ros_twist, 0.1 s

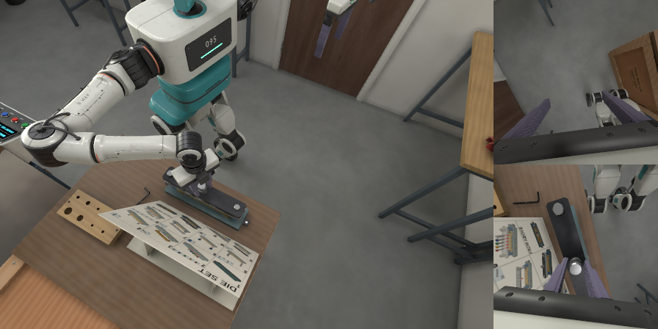R 382 -316 138, 0 0 -100, 21 98 0, 39. L 407 330 345, 0 0 -100, 0 -100 0, 128. Base. Camera 686 -488 910, -28 38 -88, 76 64 4

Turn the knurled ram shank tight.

right_twist: {linear: {x: 0.000, y: 0.000, z: 0.000}, angular: {x: 0.00, y: 0.00, z: 0.00}}
right_gripper: {position: 0.039}
left_twist: {linear: {x: 0.000, y: 0.000, z: 0.000}, angular: {x: 0.00, y: 0.00, z: 0.00}}
left_gripper: {position: 0.128}
cmd_vel: {linear: {x: 0.000, y: 0.000}, angular: {z: 0.00}}
